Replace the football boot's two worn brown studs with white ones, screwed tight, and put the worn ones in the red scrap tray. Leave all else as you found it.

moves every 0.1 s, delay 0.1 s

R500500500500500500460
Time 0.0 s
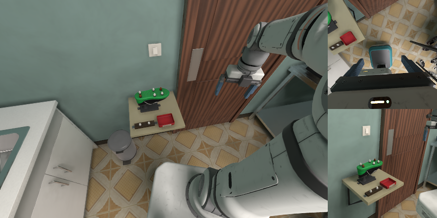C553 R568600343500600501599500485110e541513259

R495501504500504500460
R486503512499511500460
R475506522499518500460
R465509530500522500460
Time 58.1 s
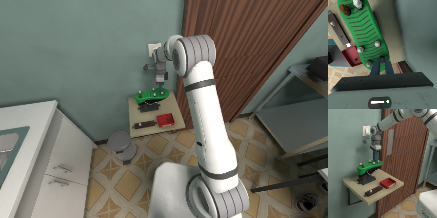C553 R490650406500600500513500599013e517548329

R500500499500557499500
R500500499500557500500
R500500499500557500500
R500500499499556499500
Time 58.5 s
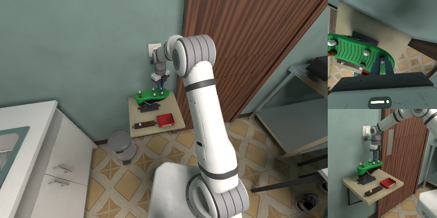C553 R490650406500600500582500557013e517548329

R500500499499556500500
R500500499500557500500
R500500499500557500500
R500500499500556500500
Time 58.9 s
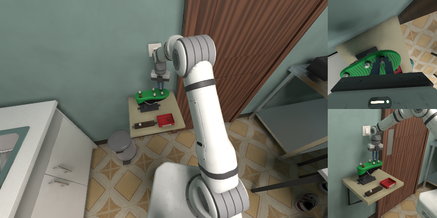C553 R490650406500600500597500477013e517548329

R499500499500556500500
R499500499499557500500
R499500499499557500500
R499500499500557499500
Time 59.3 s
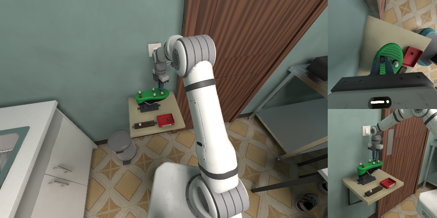C553 R490650406500600500549500413013e517548329

R499500499500555499500
R499500499500547500500
R499500499500536500510
R499500499500521500508
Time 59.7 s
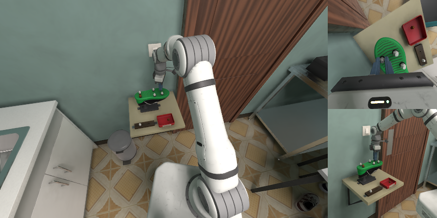C553 R491650406500600500473500404013e517548329

hold
hold
hold
hold
R500500500500486500500
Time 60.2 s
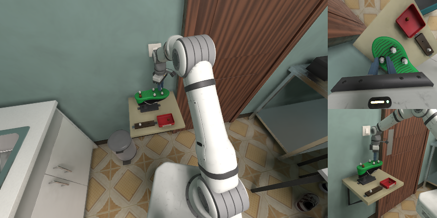C553 R490651406500600500456500410021e517548329

R500500500500471500500
R500500500500458500500
R500499500500449500500
R500499500500444500500
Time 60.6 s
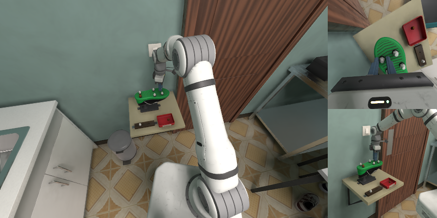C553 R490651406500600500492500400021e517548329

R500500500499443500500
R501500500499444500500
R501500500500444501500
R500499500500443501500
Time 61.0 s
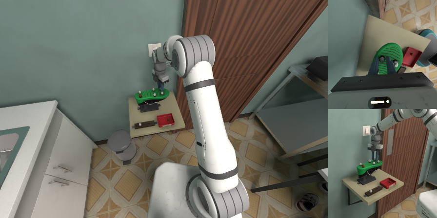C553 R490651406500600500567500426021e517548329

R500499500500443500500
R500500500500443500500
R500500499500444500500
R500500499500444500500
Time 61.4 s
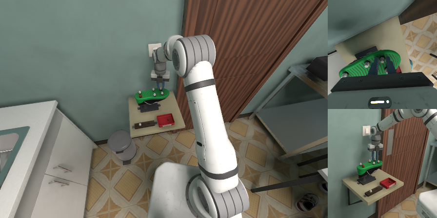C553 R491651406500600500600500501021e517548329

R500500500500443500500
R500500500500443501500
R500500500500443501500
R500499500500443500500
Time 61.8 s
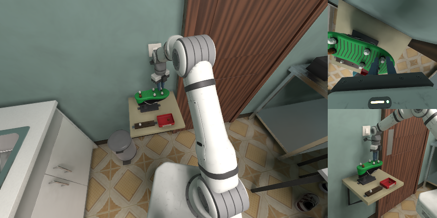C553 R490651406500600500567500574021e517548329

R500499500500444500500
R500500500500444500500
R500500500500445500500
R500500500500453500500
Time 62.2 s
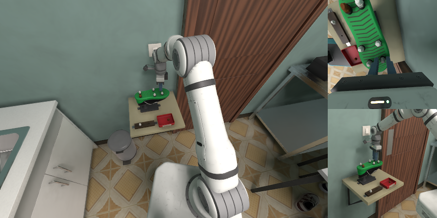C553 R491651406500600500490500599021e517548329

R500500500500464500500
R500500500500479500500
hold
hold
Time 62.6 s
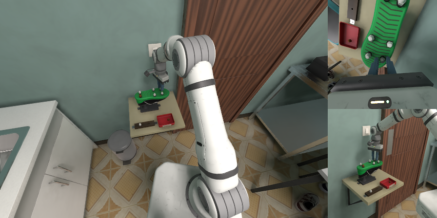C553 R490651406500600500440500580021e517548329

hold
R500499500500500500486
hold
hold
hold
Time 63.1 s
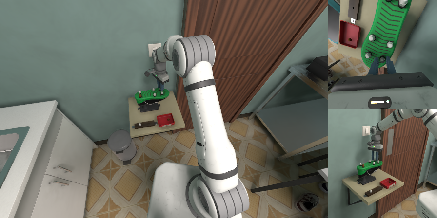C553 R490650406500600500439500580019e517548329

hold
hold
R500500499500507500500
R500500499500521500500
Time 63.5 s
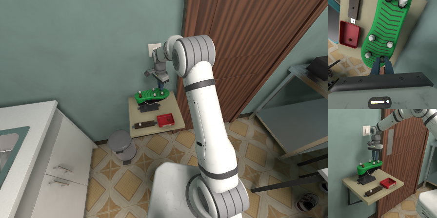C553 R490650406500600500440500580013e517548329

R500500499500535500500
R500500499500547500500
R500500499500554500500
R500501499500557499500
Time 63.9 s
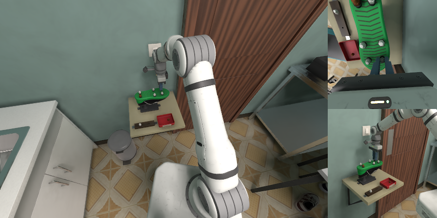C553 R490650406500600500492500600013e517548329

R501501499500557499500
R501501499500557499500
R500501499500557499500
R500501499500557500500
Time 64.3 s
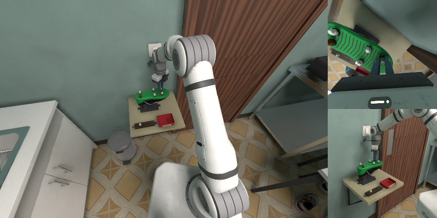C553 R490650406500600500569500572013e517548329

R500501499499556500500
R500501499499556500500
R500501499500557500500
R500501499500557500500
